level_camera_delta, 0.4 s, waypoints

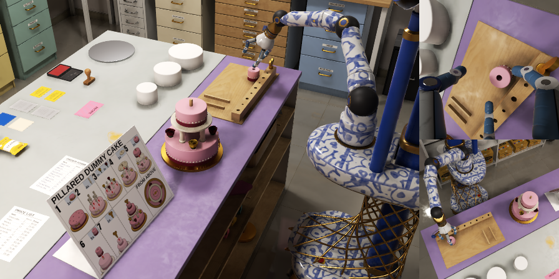R 220 1120 2135, -40 89 22, 78 46 -42, 92, tips 0 -54 147, 47 27 147, -47 27 146. Base. Camera 1245, 0 60 80, 100 0 0

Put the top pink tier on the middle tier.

R488563507500500499501t500500500i500500500m500500500 B500500500
